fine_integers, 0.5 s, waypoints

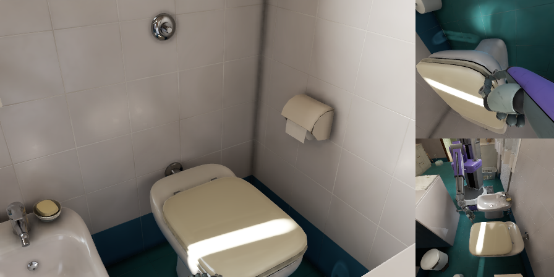R 602 459 422, 36 92 17, 5 16 -98, 0, tips 32 78 94, 28 108 117, 5 29 74, -8 26 69, -19 29 64. Camera 538 -154 1115, 7 86 -50, 100 -7 0
60212,45860,42217,-13781,2668,-3017,0,3233,7819,9447,2801,10849,11655,544,2870,7409,-782,2602,6861,-1900,2857,6441

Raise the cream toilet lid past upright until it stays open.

60339,46063,43428,-13132,2450,-3065,0,3323,7803,9438,2947,11110,11527,539,2864,7458,-805,2609,6823,-1817,2880,6447
